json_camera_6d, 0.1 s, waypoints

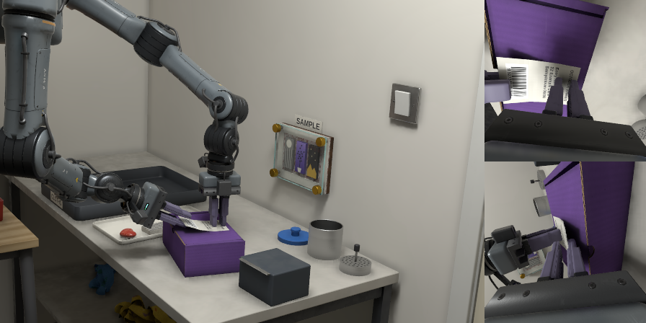R -144 140 1654, 83 38 40, -44 89 8, 13. L -61 148 1689, -5 97 25, 94 -4 33, 13. Base. Camera 654, 5 -97 -25
{"right": {"position": [-0.144, 0.140, 1.654], "rotation": [0.330, 0.247, -0.911, -0.442, 0.893, 0.082], "gripper": 0.013}, "left": {"position": [-0.061, 0.148, 1.689], "rotation": [-0.329, -0.248, 0.911, 0.943, -0.035, 0.331], "gripper": 0.013}, "base": [0.000, 0.000, 0.000]}

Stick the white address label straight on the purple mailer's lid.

{"right": {"position": [-0.174, 0.134, 1.632], "rotation": [0.332, 0.248, -0.910, -0.446, 0.892, 0.080], "gripper": 0.013}, "left": {"position": [-0.062, 0.144, 1.688], "rotation": [-0.329, -0.247, 0.911, 0.943, -0.038, 0.331], "gripper": 0.013}, "base": [0.000, 0.000, -0.001]}
